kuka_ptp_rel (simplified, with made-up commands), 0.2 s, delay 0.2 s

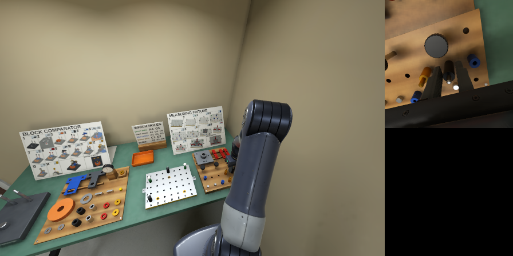R joints 33 40 98 0 42 -33, 407 -223 29, 0 0 -100, 0 -100 0, 26. Torso joints 545. Base. Camera 25 131 706, 76 -20 -61, -25 -97 0

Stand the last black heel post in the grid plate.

PTP_REL {A1 -0.04, A2 0.05, A3 -0.15, A4 -0.03, A5 0.20, A6 0.05}
GRIP(0.0)
